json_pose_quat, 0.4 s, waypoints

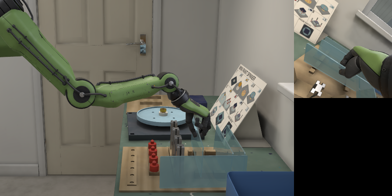R 683 -273 132, 6 3 -100, 94 -33 5, 0, tips 15 38 124, 23 52 125, 7 52 125, -10 43 56. Base. Camera 50 -1467 627, 33 90 -27, 94 -34 1
{"arm": {"position": [0.683, -0.273, 0.132], "rotation": [0.007, 0.816, 0.577, 0.033], "gripper": 0.000, "thumb": [0.015, 0.038, 0.124], "index": [0.023, 0.052, 0.125], "middle": [0.007, 0.052, 0.125], "ring": [-0.010, 0.043, 0.056]}, "base": [0.000, 0.000, 0.000]}

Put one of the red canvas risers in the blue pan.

{"arm": {"position": [0.684, -0.272, 0.132], "rotation": [0.006, 0.816, 0.578, 0.034], "thumb": [0.015, 0.048, 0.121], "index": [0.023, 0.047, 0.123], "middle": [0.005, 0.047, 0.122], "ring": [-0.010, 0.042, 0.056]}}
